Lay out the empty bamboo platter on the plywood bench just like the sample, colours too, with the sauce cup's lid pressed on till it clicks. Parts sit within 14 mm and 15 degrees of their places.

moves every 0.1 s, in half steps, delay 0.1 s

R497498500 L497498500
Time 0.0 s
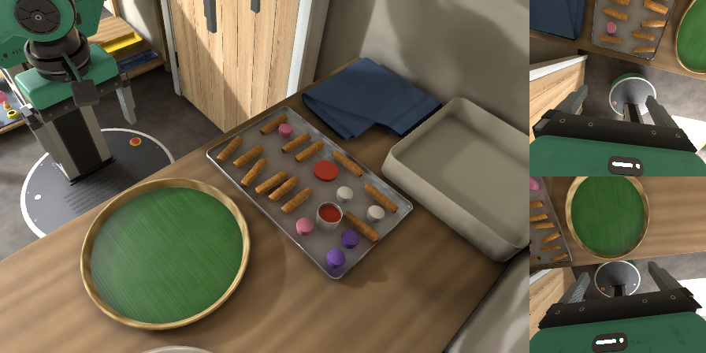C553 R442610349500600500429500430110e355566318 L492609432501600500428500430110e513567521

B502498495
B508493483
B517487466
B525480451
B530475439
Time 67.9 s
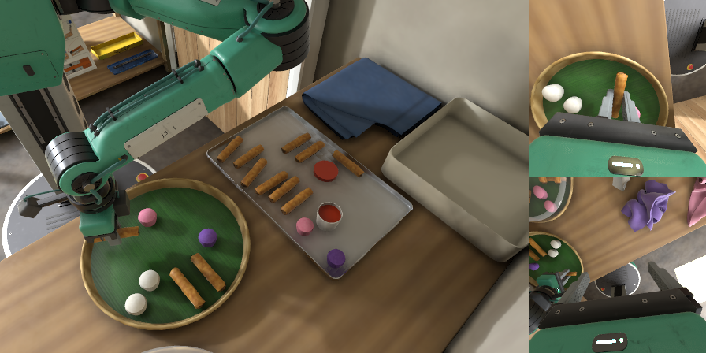C553 R388610292500600500407500462110e296566297 L439666336500600500480500598017e510587389

L498536501
L500526500
L499516503
L498508501
hold
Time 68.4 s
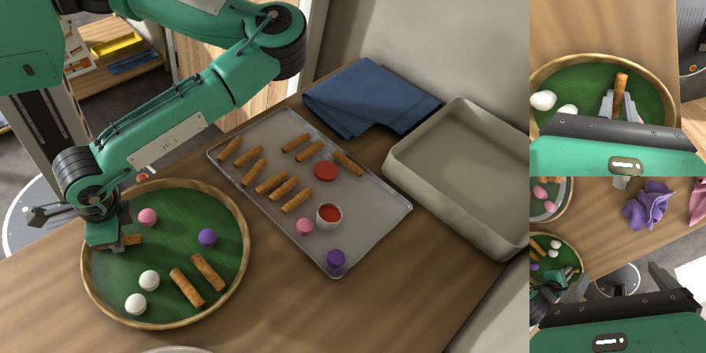C553 R388610292500600500407500462110e296566297 L439673336500600500480500598017e510590388

L500500500
hold
hold
L499498503500500500510
L499494503
L499484503
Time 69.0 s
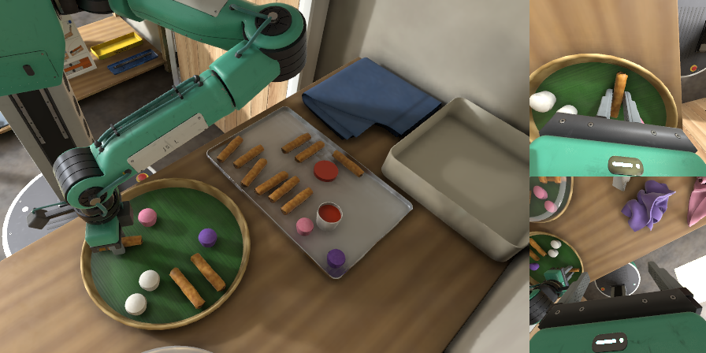C553 R388610292500600500407500462110e296566297 L439674336500600500480500598027e510591388

L501474502
L507458506500496500500
L516448515500494500503
L541454536500492500500e528474556
L565466553500490500500
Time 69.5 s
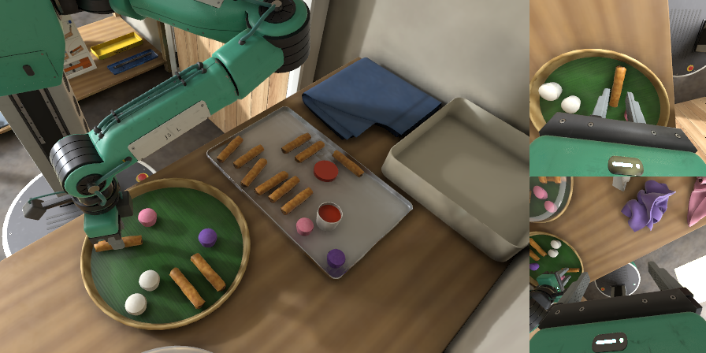C553 R388610292500600500407500462110e296566297 L441666337500600500478500598030e512587391

L580478564500488500500
L585488566500488500500
L587496566502488499500
L585498566502488499500e524506615
L583498567502488499500e515506614
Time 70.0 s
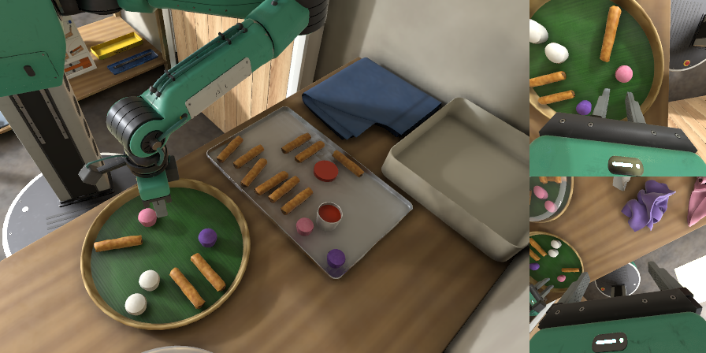C553 R388610292500600500407500462110e296566297 L463661354500600500467500594030e523586425

L583498567500488500500e508512617
L583500567500488500500e501518617
L585500566500488500500
L585500566502490499500
L584498564501490497500
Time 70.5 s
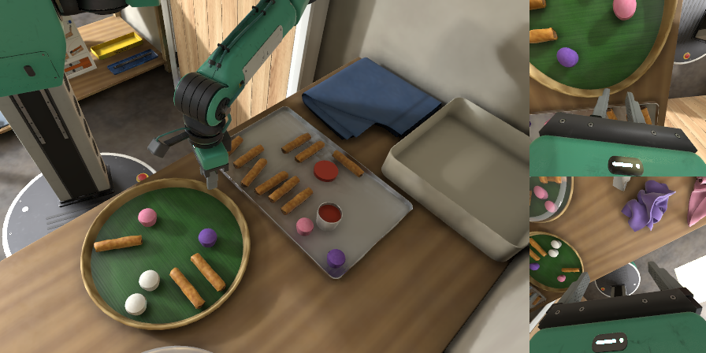C553 R388610292500600500407500462110e296566297 L485661371499600500457500590030e523591457

L582498565499488498500
L582500565500488500500
L583500567500488500500
L583500567502488499500
L583502567501488497500
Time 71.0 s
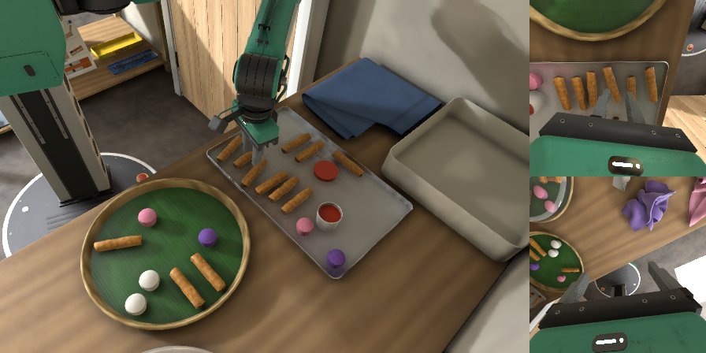C553 R388610292500600500407500462110e296567297 L507662388499600500448500585030e515596482

L582502563499488498500e468520557
L576502559499488498500
L565504553500488500500
L550506541502490499500
L534506528499492498500
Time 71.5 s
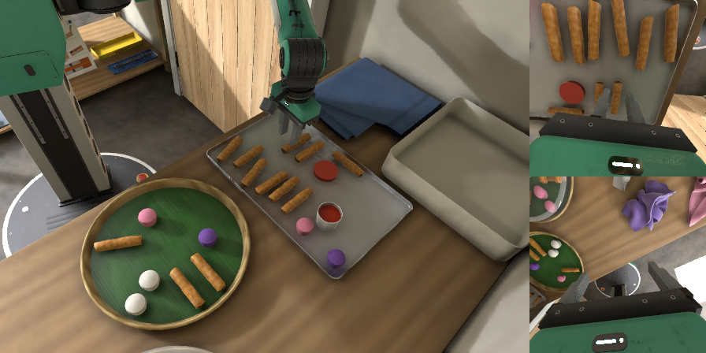C553 R388610292500600500407500462110e296566297 L526663403500600500440500580030e509599493

L516502515499496498500
hold
hold
hold
L498498501
L498500501
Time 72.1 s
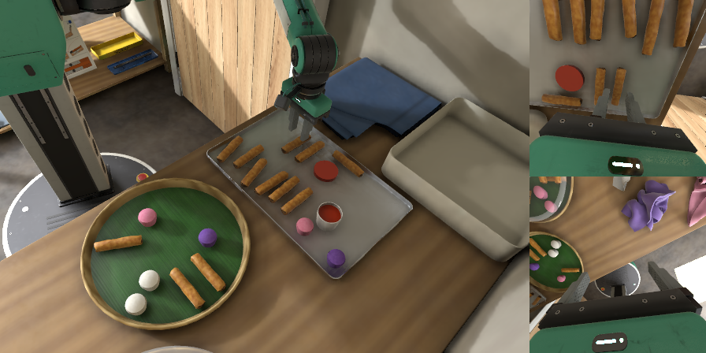C553 R388610292500600500407500462110e296567297 L530664406500600500437500578030e507599496

L499512503
L499524503500502500500
L499530503
L499530503500502500497
L499526503500500500496
